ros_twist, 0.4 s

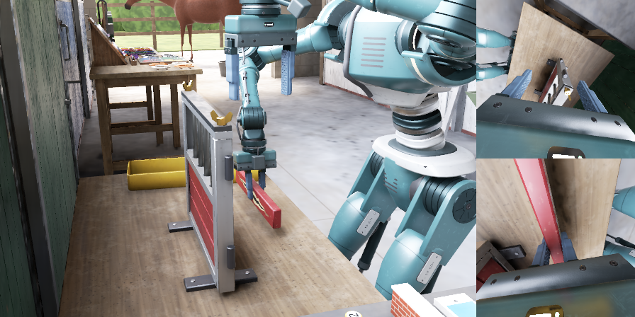R 332 -158 53, 0 12 -99, -100 0 0, 22. L 454 262 415, 0 0 -100, 98 20 0, 90. Base. Camera 705 1036 552, -25 -92 -30, -96 27 -1

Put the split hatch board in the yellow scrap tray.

right_twist: {linear: {x: 0.003, y: -0.007, z: 0.086}, angular: {x: 0.00, y: 0.00, z: -0.04}}
right_gripper: {position: 0.001}
left_twist: {linear: {x: 0.000, y: 0.000, z: 0.000}, angular: {x: 0.00, y: 0.00, z: 0.00}}
left_gripper: {position: 0.090}
cmd_vel: {linear: {x: 0.000, y: 0.000}, angular: {z: 0.000}}
